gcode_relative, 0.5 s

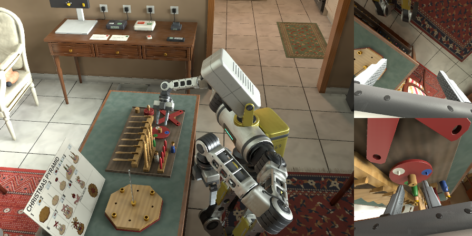R 260 -541 872, 34 55 -76, -85 53 0, 39. L 311 230 1150, 0 0 -100, 0 100 0, 110. Base. Camera 657 1003 2097, -24 -76 -60, -95 32 -2

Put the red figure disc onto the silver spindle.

T1 G91 G1 X12.7 Y17.1 Z-25.4
